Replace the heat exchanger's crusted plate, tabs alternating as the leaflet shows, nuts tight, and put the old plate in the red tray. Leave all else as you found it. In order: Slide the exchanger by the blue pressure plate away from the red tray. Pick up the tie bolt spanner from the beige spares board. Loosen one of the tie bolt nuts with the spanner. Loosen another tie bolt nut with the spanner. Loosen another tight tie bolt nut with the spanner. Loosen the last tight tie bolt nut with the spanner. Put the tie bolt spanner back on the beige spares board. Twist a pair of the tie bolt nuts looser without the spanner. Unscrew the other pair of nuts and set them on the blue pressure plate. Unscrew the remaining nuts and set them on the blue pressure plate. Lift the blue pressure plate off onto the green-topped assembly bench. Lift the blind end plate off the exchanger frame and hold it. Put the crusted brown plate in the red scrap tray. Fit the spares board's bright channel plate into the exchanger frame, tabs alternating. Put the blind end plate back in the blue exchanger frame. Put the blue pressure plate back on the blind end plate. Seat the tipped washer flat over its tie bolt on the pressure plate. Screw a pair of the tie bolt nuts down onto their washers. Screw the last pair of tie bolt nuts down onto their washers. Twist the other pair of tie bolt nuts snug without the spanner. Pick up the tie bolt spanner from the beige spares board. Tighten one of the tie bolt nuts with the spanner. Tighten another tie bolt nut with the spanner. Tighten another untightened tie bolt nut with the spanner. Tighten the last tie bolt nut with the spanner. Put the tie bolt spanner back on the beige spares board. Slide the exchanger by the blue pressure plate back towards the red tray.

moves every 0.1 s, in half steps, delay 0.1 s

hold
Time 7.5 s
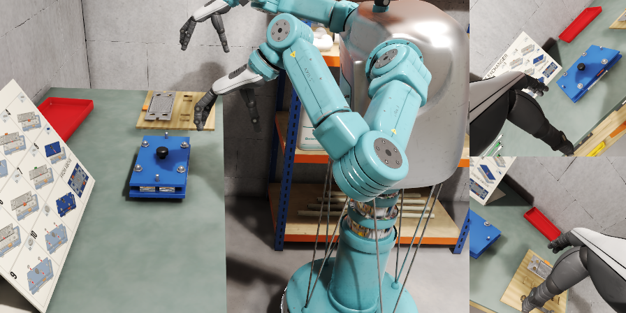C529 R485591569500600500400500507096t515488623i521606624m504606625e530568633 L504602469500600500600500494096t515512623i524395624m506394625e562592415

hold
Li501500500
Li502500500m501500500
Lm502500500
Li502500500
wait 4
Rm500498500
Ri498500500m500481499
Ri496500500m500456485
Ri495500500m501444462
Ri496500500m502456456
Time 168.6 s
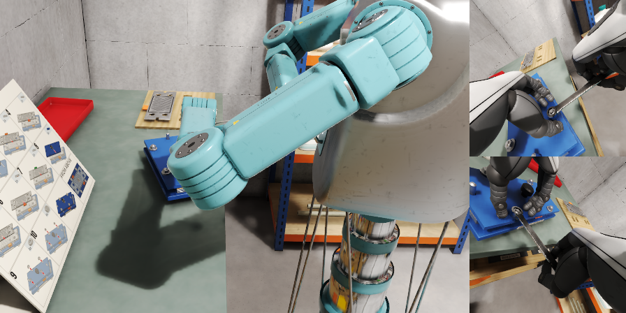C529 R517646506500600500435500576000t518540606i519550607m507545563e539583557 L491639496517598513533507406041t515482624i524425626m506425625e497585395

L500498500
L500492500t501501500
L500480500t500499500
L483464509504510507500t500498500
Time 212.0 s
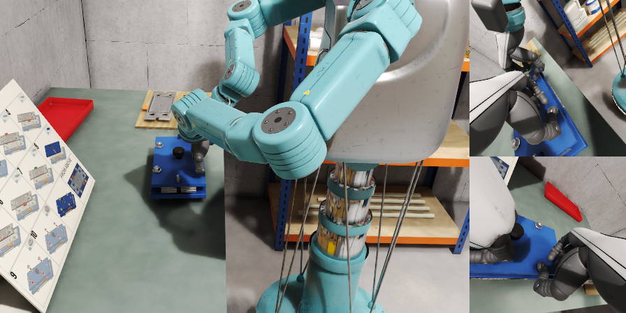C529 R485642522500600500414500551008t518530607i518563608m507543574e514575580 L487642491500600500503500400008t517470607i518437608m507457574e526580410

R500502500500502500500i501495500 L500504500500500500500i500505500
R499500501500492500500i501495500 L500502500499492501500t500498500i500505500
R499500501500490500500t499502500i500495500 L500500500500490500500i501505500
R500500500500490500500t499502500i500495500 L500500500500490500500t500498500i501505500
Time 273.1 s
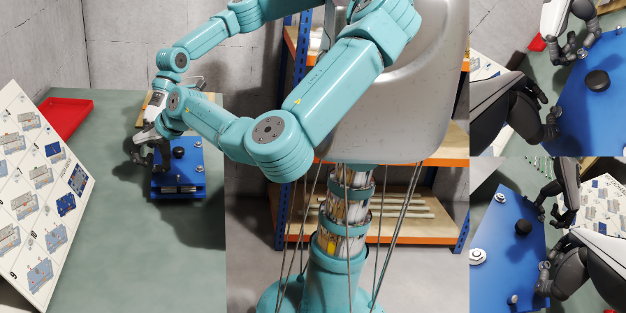C529 R459642519500600500459500409011t517528606i517565608m507544574e513571591 L461642489500600500591500459013t516473607i517434608m507456574e524587419

L534500499
L513500466
L487500455
L468502473
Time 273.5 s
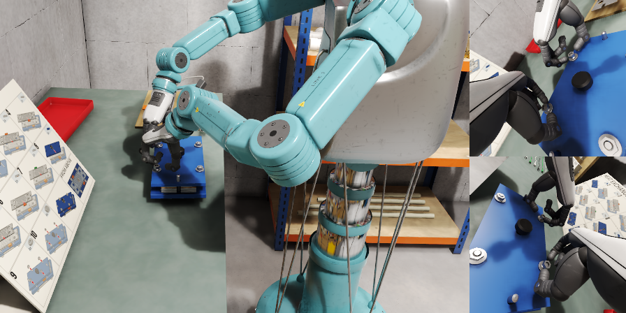C529 R459642519500600500459500409011t517528606i517565608m507544574e513571591 L463642486499600500591500459012t518472606i517433608m507456574e527587415

L466500504
L487498534
L513498545
L533500529e502504504
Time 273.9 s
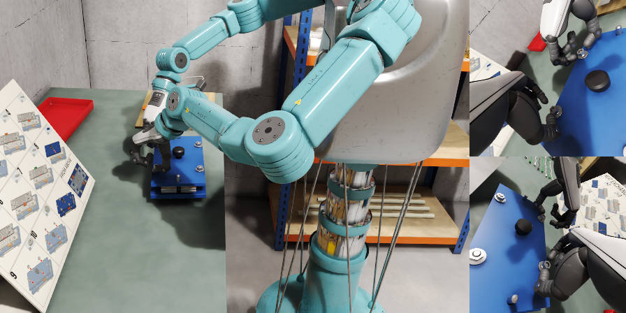C529 R459642519500600500459500409011t517528606i517565608m507544574e513571591 L461642489500600500591500459013t516473607i517434608m507456574e524588419

L534500499e512496484
R500500500 L512500464
L487500455
L468502473
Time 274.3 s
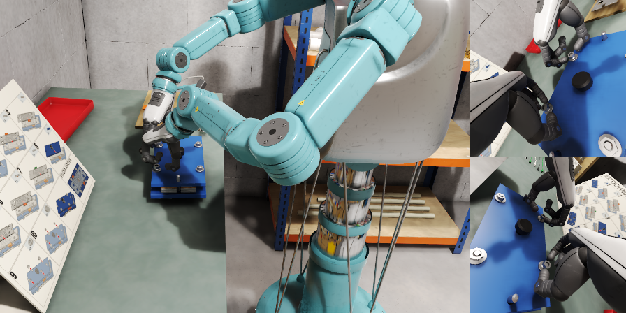C529 R459642519500600500459500409011t517528606i517565608m507544574e513571591 L463642486499600500591500459012t518472606i517433608m507456574e527586415

L468502505
L487500534
L510500542
L517498516
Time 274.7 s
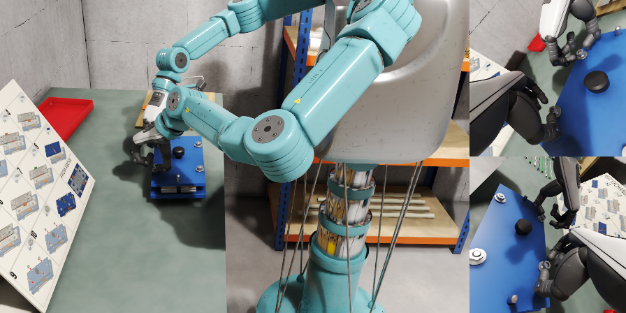C529 R459642519500600500459500409011t517528606i517565608m507544574e513571591 L461642489500600500591500459013t517473607i517434608m507456574e524587419

L511498488500500500500
L505500480
hold
hold
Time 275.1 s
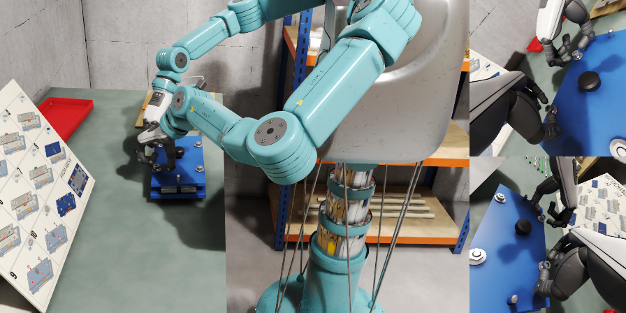C529 R459642519500600500459500409011t517528606i517565608m507544574e513571591 L462642487500600500591500459011t518472606i517434608m507456574e525587417

hold
hold
R501500501501526499500 L500500500500492500500
R501502501501552499500e501492517 L500500500500484500500
